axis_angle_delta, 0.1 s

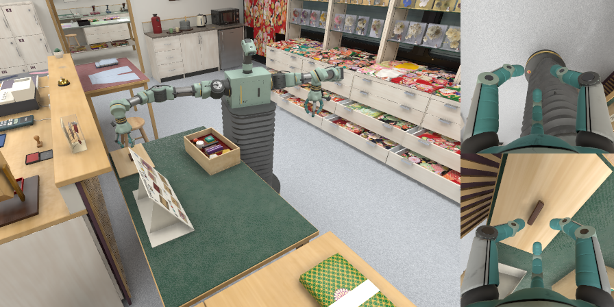R 199 -815 117, -1 0 -100, -25 97 0, 48, tips 0 -32 147, 28 16 147, -28 16 147. L 329 330 201, 0 1 -100, 89 -46 0, 50, tips 0 33 146, 28 -17 147, -29 -16 146. Base. Camera 1774 -549 972, -82 19 -55, 25 97 -4

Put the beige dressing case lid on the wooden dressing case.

right position: 0.1 0.0 -1.9; rotation: 0.11 0.12 0.99 0.5; gripper: 4.8; thumb: 0.0 0.0 0.0; index: 0.0 0.0 0.0; middle: 0.0 0.0 0.0
left gripper: 5.0; thumb: 0.0 0.1 0.0; index: 0.0 0.0 0.0; middle: -0.1 0.0 0.0
base: 0.0 0.0 0.0
